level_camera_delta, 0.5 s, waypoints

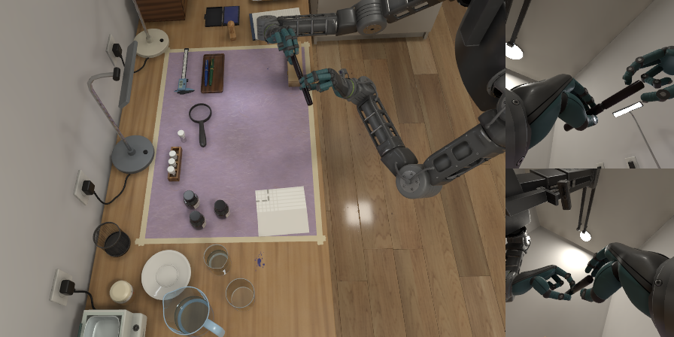R 56 975 904, 26 17 -95, 10 -98 -15, 34, tips 15 23 124, 24 73 125, 6 72 125, -10 40 65. L 88 991 803, -97 1 -23, -3 98 18, 12, tips 16 -33 124, 24 -59 126, 7 -60 125, -10 -43 56. Base. Camera 1243, -6 88 47, 100 7 0

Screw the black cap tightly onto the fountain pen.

R502500499500501500491t500504500i500495500m500495500r500500501 L500500500500500500489t503485495i498509497m500506498r500500500
